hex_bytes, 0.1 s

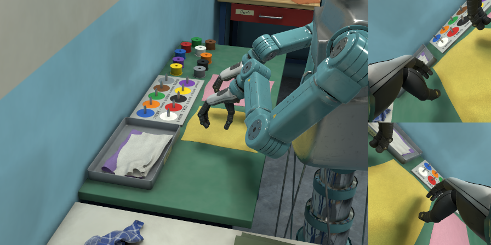R 172 839 1653, -1 100 3, -96 -2 26, 46, tips 15 16 125, 21 77 125, 4 78 125. L 121 839 1468, -2 100 -3, 97 1 -26, 46, tips 15 -17 124, 21 -77 125, 4 -78 125. Base. Camera 917, 1 49 87, 100 -2 0

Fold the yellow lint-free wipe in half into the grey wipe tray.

7B37E481780080080082B80080080080080080080080080084B8168148037FB80D825800800800800800800800800800800800800
